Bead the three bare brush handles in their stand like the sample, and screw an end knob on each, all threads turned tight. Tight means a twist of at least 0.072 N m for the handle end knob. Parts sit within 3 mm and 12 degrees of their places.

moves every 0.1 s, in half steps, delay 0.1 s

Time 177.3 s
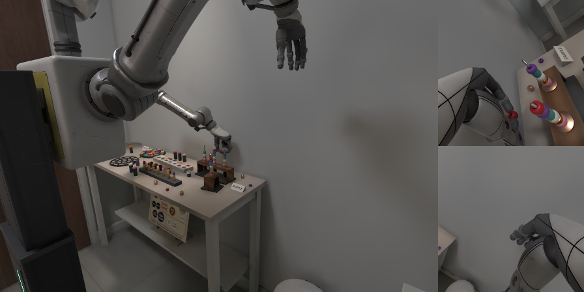C515 R553487439500600500563500578103t509490633i525612635m507613635r489613631e503447338 L505588545506598516407500536003t518463622i519435623m507452573r489456565e399502553

L500406447499474498500t500496499i501505498m500500498r500499498
L501414442500476500500t500496499
L501448436500476500500t500496499m500500498
L502486433498476501500t500496499r500500499
L499528456498484501500t500496499
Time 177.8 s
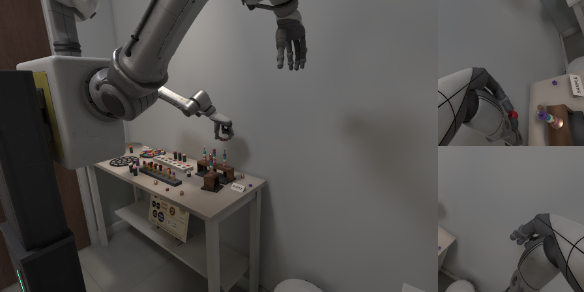C515 R553487439500600500563500578103t509490633i525612635m507613635r489613631e503447338 L505569530503598517401500513002t518462622i519436623m507452570r489455563e397496554

L498550481
L498540497
Lt500497499i500503499
Lt500498499i500502499m500500502r500500501
L496498498r500500502
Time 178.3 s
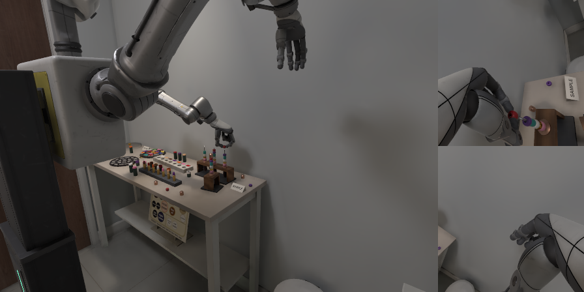C515 R553487440500600500563500578103t509490633i525612635m507613635r489613631e503447338 L506577526501599517400500508002t518462622i519436623m507452570r489455562e400503553

Lm500500503
L498506501t500498500r500501502
L498512501e505506496
L498516501e505508496
L497516500e505516496
